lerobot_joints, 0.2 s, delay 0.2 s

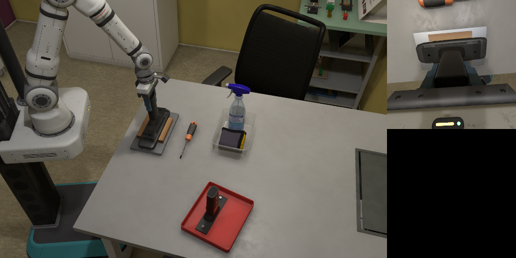R joints -13 19 132 -8 27 40, 445 73 169, 6 -5 -100, -34 -94 2, 49. Torso joints 508. Base. Camera 551 -1079 1199, 4 69 -72, 100 -7 -1
{"j1.pos": -12.8, "j2.pos": 18.7, "j3.pos": 131.7, "j4.pos": -7.9, "j5.pos": 26.8, "j6.pos": 39.6, "grip.pos": 45, "t1.pos": 507.6, "forward.pos": 0.0, "left.pos": 0.0, "turn_left.pos": 0.0}

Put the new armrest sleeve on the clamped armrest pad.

{"j1.pos": -12.5, "j2.pos": 19.0, "j3.pos": 131.9, "j4.pos": -7.3, "j5.pos": 26.3, "j6.pos": 38.8, "grip.pos": 36, "t1.pos": 507.6, "forward.pos": 0.1, "left.pos": 0.0, "turn_left.pos": 0.0}
